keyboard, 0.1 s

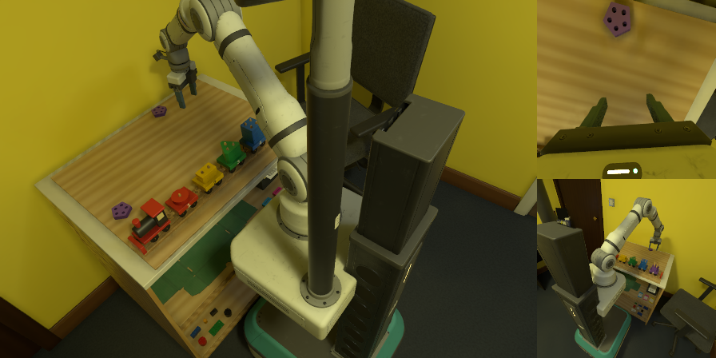R -350 758 1085, -5 100 1, 37 1 93, 70. Base. Camera 1620, -6 74 67, 100 9 0

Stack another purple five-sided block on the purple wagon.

> a22 f3 w8
